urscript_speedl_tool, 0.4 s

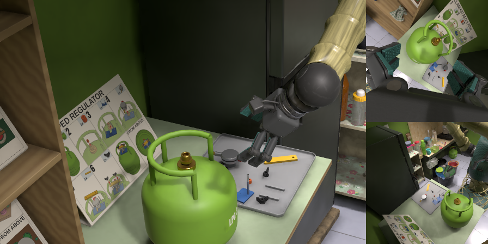R 89 752 1127, -56 74 37, 14 -36 92, 112. Camera 1167, -4 53 85, 100 7 0

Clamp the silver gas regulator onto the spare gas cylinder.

speedl(in_tool([-0.026, 0.142, 0.104, 0.26, -0.08, -0.11]), a=5)
rq_move(0)
